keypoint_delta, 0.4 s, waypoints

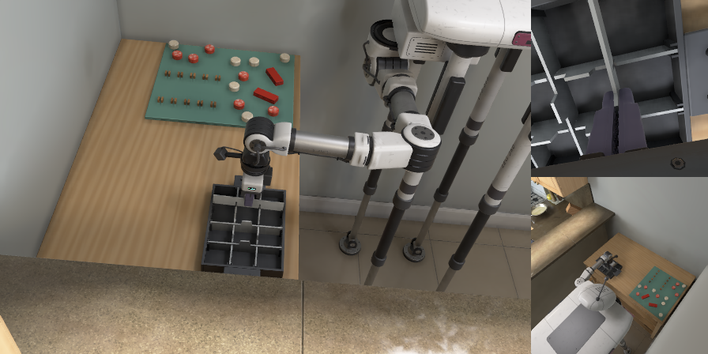R 42 1081 911, -5 100 -1, 5 1 100, 2. Base. Camera 1140, 6 74 68, 100 -8 0

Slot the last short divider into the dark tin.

R496510501508501503507501494 B500500500
